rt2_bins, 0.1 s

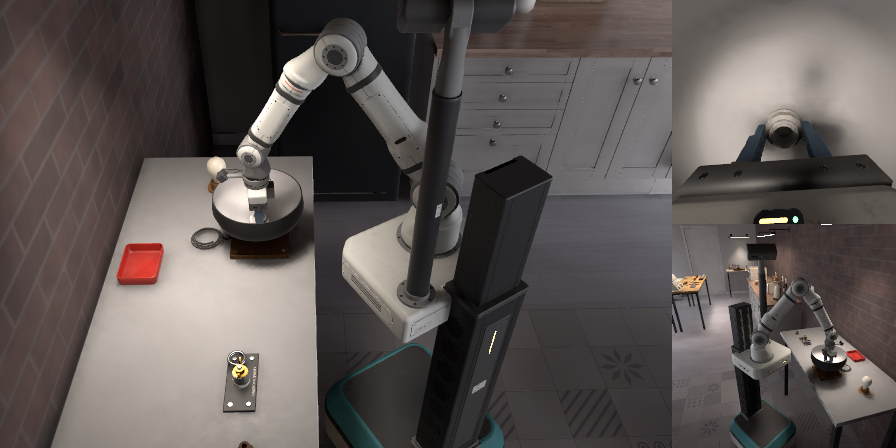R 399 311 81, 0 0 -100, 90 -43 0, 51. Base. Camera -765 840 1191, 62 -42 -67, -54 -84 2

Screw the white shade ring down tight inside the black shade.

0 128 128 128 128 128 139 115 128 128 128
